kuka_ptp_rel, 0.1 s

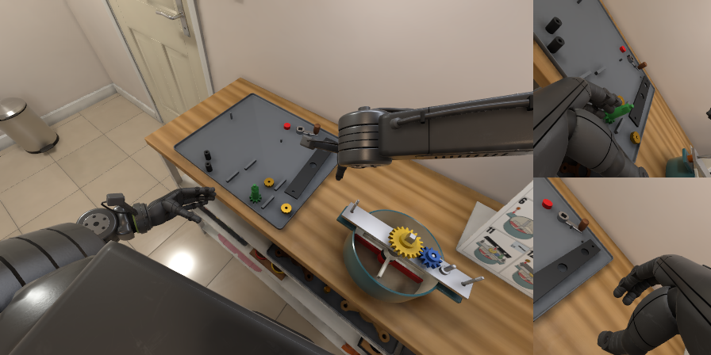R joints 113 13 -118 114 64 -70 112, 479 11 185, 1 0 -100, 100 -6 1, 39, tips 13 14 104, 20 65 105, 5 65 105, -8 33 55, -18 33 50. L joints -44 13 37 128 103 -59 30, 300 267 125, 29 -96 -3, -89 -28 36, 81, tips 13 10 103, 18 -89 104, 3 -90 105, -11 -90 102, -24 -88 86. Torso joints 777. Base. Camera 120 33 588, 54 24 -81, 41 -91 0

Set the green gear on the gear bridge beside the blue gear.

R: PTP_REL {A1 -0.07, A2 -0.25, A3 0.06, A4 -0.34, A5 0.16, A6 0.22, A7 -0.60}
R: GRIP(37.4)
R: SET_thumb({thumb_x -0.1, thumb_y 1.0, thumb_z 0.0})
R: SET_middle({middle_x 0.0, middle_y -1.1, middle_z 0.0})
L: PTP_REL {A1 0.06, A2 0.05, A3 0.01, A4 -0.11, A5 0.04, A6 -0.03, A7 0.00}
